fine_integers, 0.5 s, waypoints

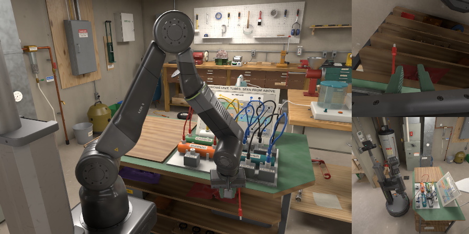R 293 -345 897, 38 4 -92, -30 95 -8, 27. Base. Camera -433 -467 1445, 86 37 -33, 39 -92 -2
29313,-34479,89664,-4395,27144,-301,2669,0,0,0

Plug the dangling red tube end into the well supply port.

31650,-38862,85131,-4979,26896,122,2669,0,-5,0
